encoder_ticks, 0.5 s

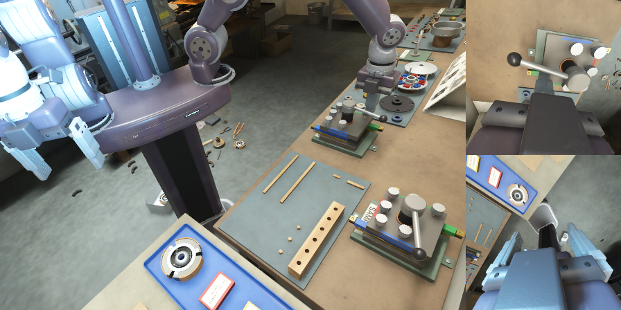R joints 4 -13 22 115 0 56 16, 330 -207 330, 0 0 -100, -34 -94 0, 94. L joints 51 39 25 75 0 42 -122, 349 548 125, -1 -1 -100, -94 -33 1, 0. Torso joints 796. Base. Camera 790 -48 613, -71 23 -67, 45 88 -16
2095,1905,2295,3352,2049,2687,2226,94,2630,2490,2334,2900,2047,2521,660,0,796,0,0,2048

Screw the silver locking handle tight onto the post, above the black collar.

2096,1904,2295,3353,2049,2687,2225,94,2566,2366,2407,3051,2049,2422,723,0,796,0,0,2048
